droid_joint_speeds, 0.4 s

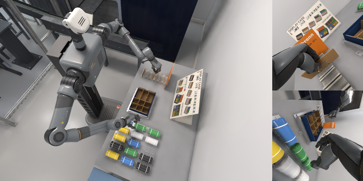R joints 3 83 -52 120 -4 -4 5, 468 -239 137, 65 -8 -76, 12 99 -1, 50, tips 17 14 124, 27 80 125, 6 80 125, -13 41 67. L joints 1 68 -34 114 30 -34 37, 520 304 120, 8 -2 -100, -96 28 -9, 0, tips 17 -39 123, 24 -53 123, 6 -51 124, -13 -41 59. Torso joints 805. Base. Camera 535 -560 1275, -11 47 -88, 97 26 2

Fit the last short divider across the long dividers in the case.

[0.00, 0.00, 0.00, 0.00, 0.00, 0.00, 0.00, 0.48, 0.000, 0.000, 0.000, 0.000, 0.000, 0.000, 0.000, 0.000, 0.000, 0.000, 0.000, 0.000, 0.41, 0.33, -0.33, 0.25, 0.74, 0.16, -0.71, 1.00, 0.000, 0.000, 0.000, 0.000, 0.000, 0.000, 0.000, 0.000, 0.000, 0.000, -0.002, -0.004, 0.000, 0.000, 0.000, 0.000]
